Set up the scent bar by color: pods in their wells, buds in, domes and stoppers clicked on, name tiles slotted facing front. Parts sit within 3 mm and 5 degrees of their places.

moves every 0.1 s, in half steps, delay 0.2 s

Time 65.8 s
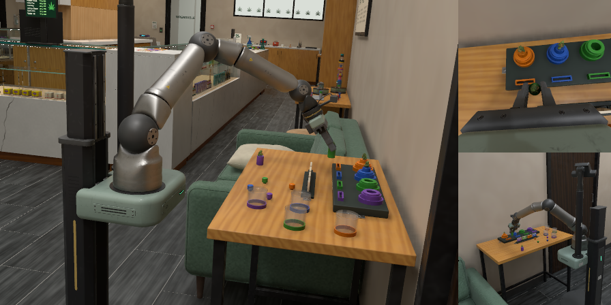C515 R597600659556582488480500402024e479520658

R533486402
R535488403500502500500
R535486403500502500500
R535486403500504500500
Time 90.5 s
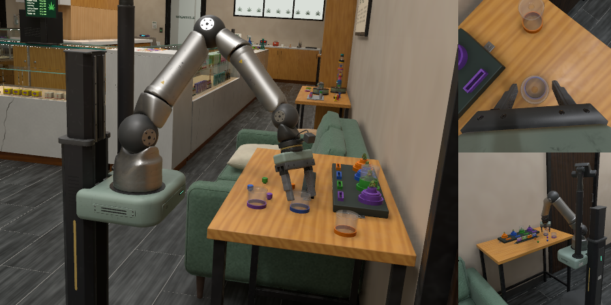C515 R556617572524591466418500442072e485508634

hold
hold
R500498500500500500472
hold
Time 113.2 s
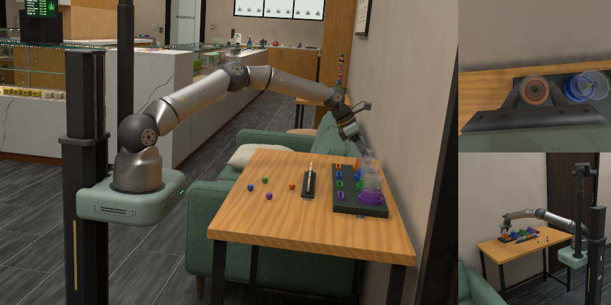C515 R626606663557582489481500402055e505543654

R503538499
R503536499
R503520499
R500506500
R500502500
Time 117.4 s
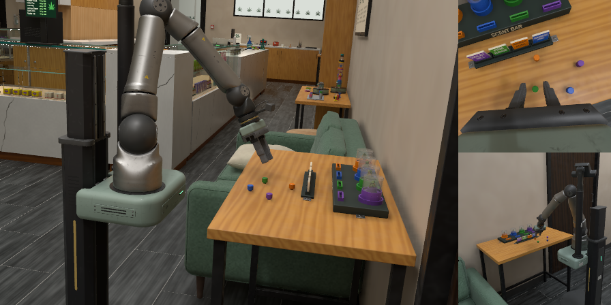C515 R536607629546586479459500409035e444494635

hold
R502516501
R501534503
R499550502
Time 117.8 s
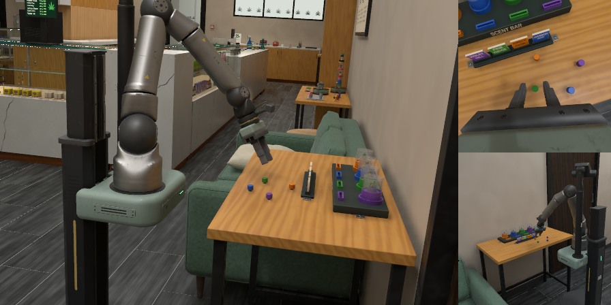C515 R536608629546586479459500409035e444495636

R500558500
R500550500
R500532500
R498514499
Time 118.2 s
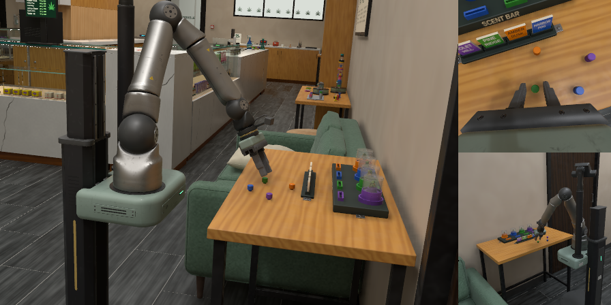C515 R536620630546586479459500409035e451500645

R500504500
hold
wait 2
R500500500500500500473
hold
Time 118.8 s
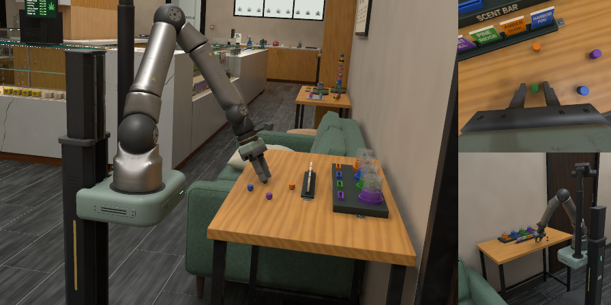C515 R536622630546586479459500409035e452501646

hold
hold
R500496500
R503480499
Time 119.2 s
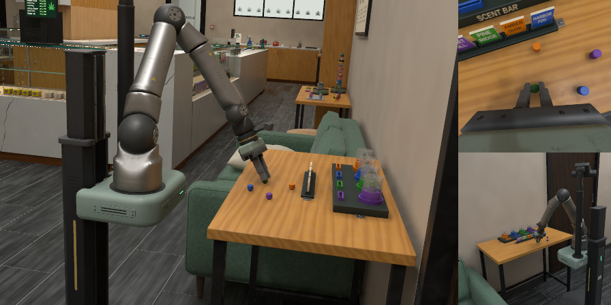C515 R536622630546586479459500409017e452501646

R512462496
R544452489500502500500
R577452480
R595458475
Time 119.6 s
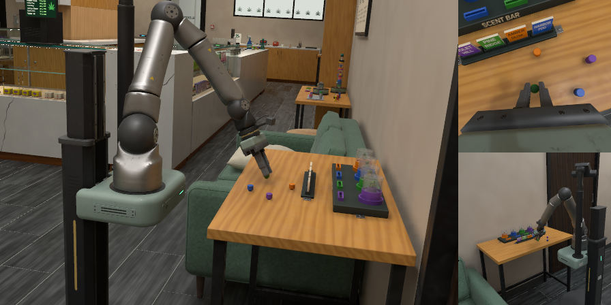C515 R538616629546587479459500409017e451499643

R599460473
R603462473500502500500
R601464472e560518497
R600466474e559522502
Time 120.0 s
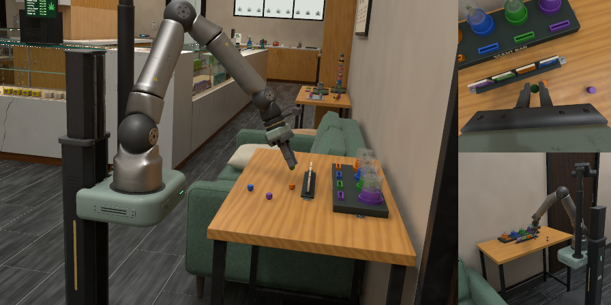C515 R562605623545587478457500410017e465498634

R600464474501500498500e560526500
R601464472501502498500e563530500
R602464475
R601462472e567540497
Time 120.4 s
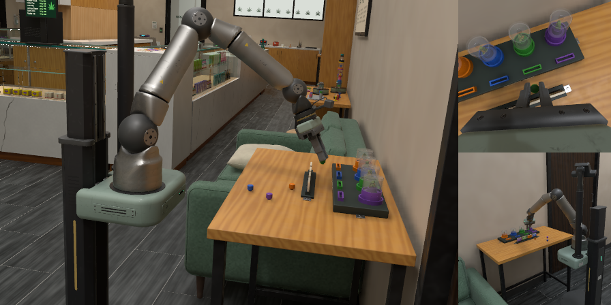C515 R582598617545587478456500410017e475502634

R601464472e569546499
R599470476499502497500e572554498
R592480476e570558497
R558508486
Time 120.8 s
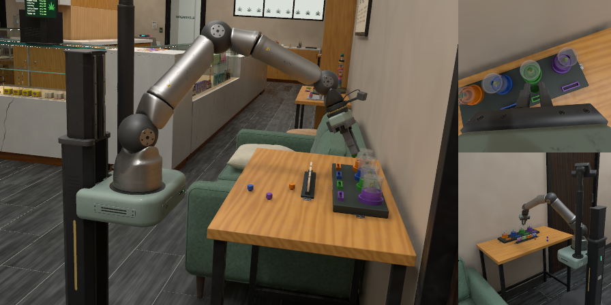C515 R604590611544587478456500410017e490511634

R521530495500500500500
R503524499
R500512500
hold
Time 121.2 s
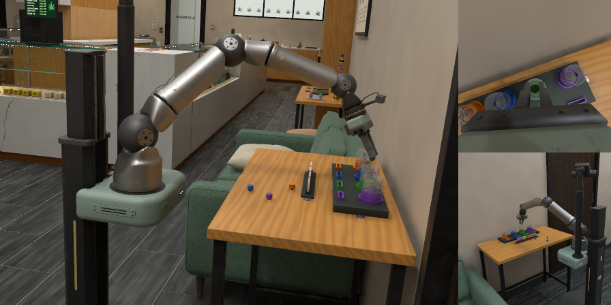C515 R615593609544587478455500411017e501521633

hold
hold
R499508502
R498518503
R499520502
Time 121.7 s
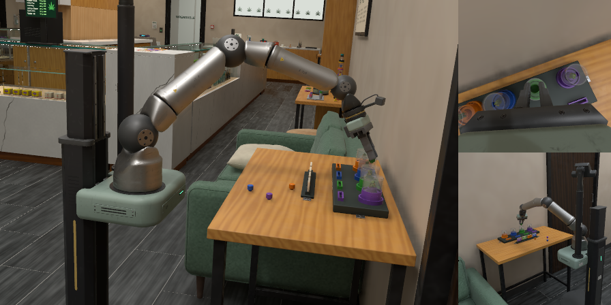C515 R615594609545587478455500411017e501521633

R500516500
R501518498
R501522498
R501530498
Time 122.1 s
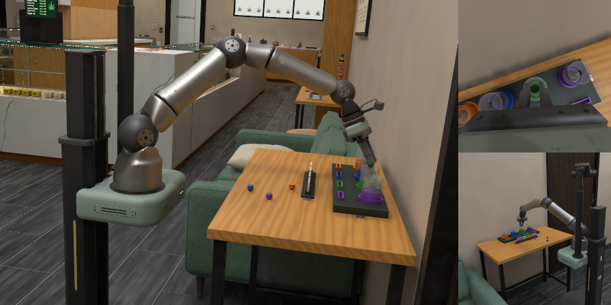C515 R614598609545586477455500411017e502522634

R503536499
R503538499
R503536499
R500522500
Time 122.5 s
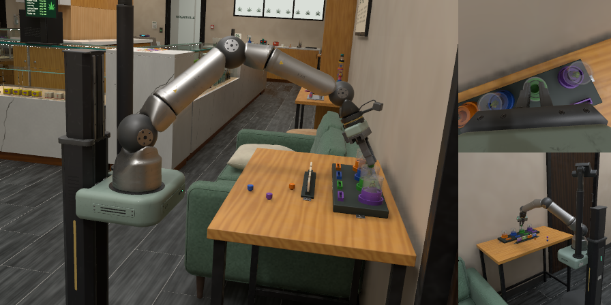C515 R614598609546586477455500411017e502522635

R500508500
R500506500
hold
hold
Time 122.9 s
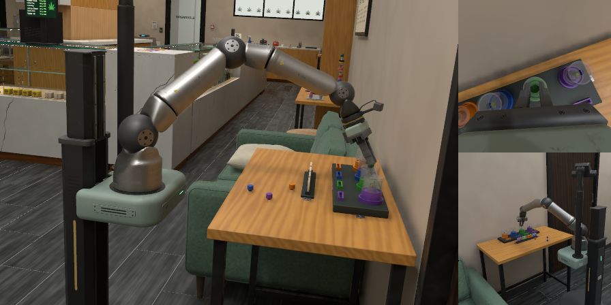C515 R614598609545586477455500411017e502522634

R500500500500500500500
hold
hold
hold
R500500500500500500518
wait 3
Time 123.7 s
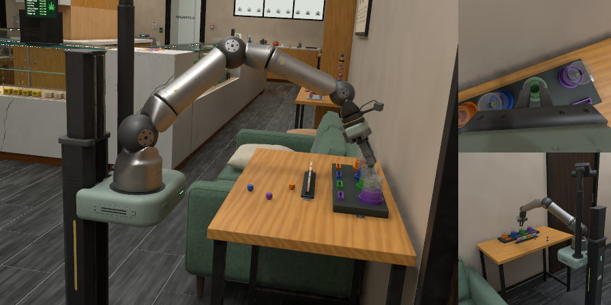C515 R614598609545586477455500411035e502522634

R500496500
R498482499
R483472496502502501500
R452474489502506501500
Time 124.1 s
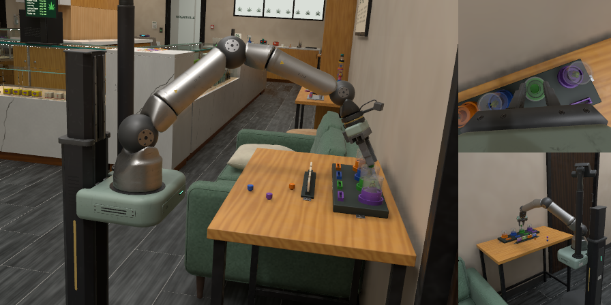C515 R614597609545586477455500411035e502522634

R423484481500510500500
R407498477500512500500
R402510477499512502500
R400512476499514502500
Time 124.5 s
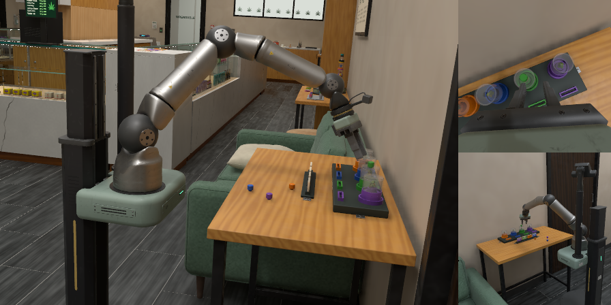C515 R599593605544586475449501414035e490512635

R400512476499514502500
R402512474499514502500
R403512475500512500500
R402512477500512500500
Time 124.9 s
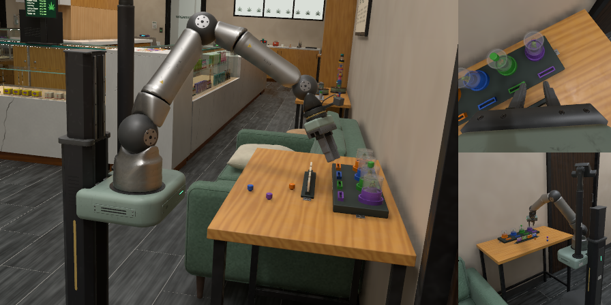C515 R577596600540587471441500419035e475504637

R400512476499514502500
R402512477499514502500
R402510477499514502500
R402510477500512500500
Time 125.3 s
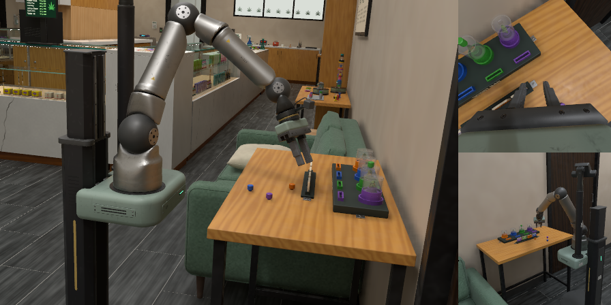C515 R555598595538587467434500425035e461498636

R417516480500510500500
R444528486499508502500
R473534494
R489530498499502502500
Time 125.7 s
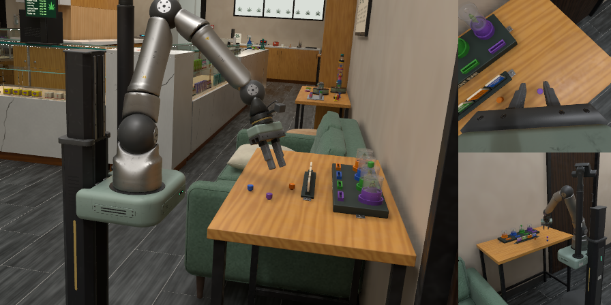C515 R538602591535587464428501431035e450496636

R497520498
R500510500
hold
R502500501
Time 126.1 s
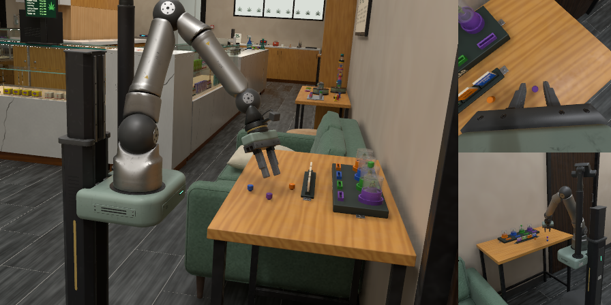C515 R536607590534587463427500431035e453497638

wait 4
R499500502
hold
hold
hold
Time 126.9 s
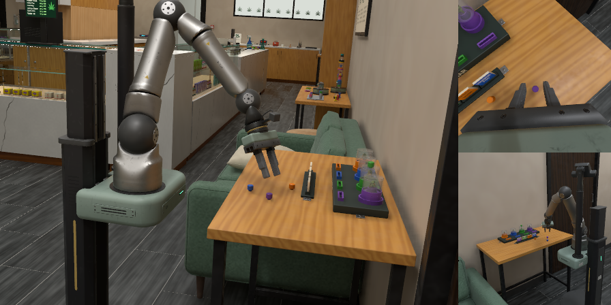C515 R536607590534587464427500431035e453497638

R500516500
R499534502
R499550502
R500558500
R500550500
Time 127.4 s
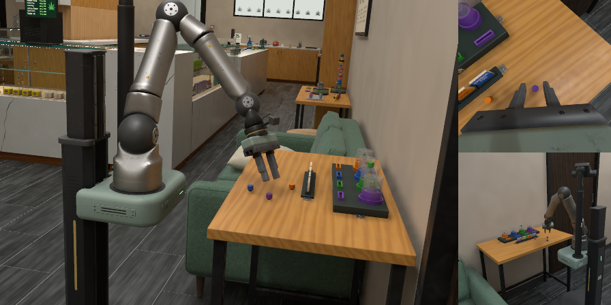C515 R536612591534587464427500431035e458499640

R500532500
R499514502
hold
hold
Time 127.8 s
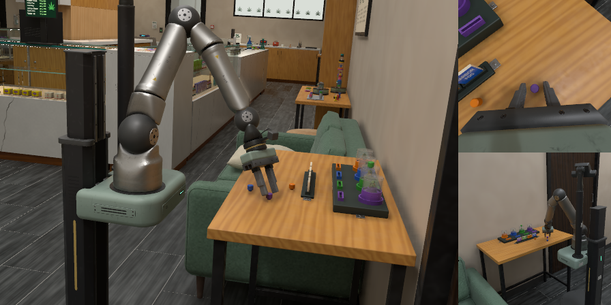C515 R536621591534587463427500431035e465502641

hold
R501500498500500500473
hold
R500500500
hold
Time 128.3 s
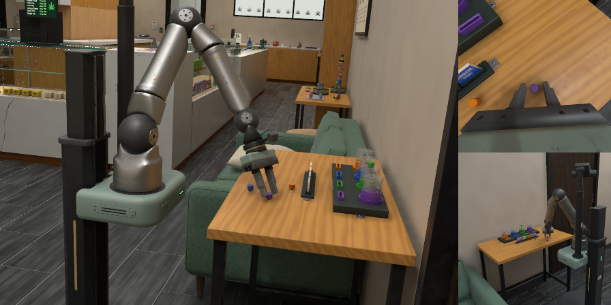C515 R536622591534587464427500431035e465501641

hold
hold
hold
hold
R503490499
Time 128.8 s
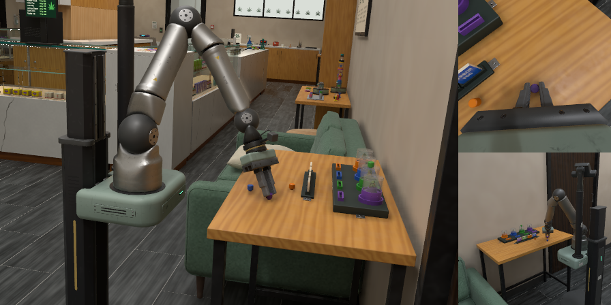C515 R536622591534587464427500431017e465501641

R503474499
R521460497
R552452495e500498493
R579452491500502500500e522506493
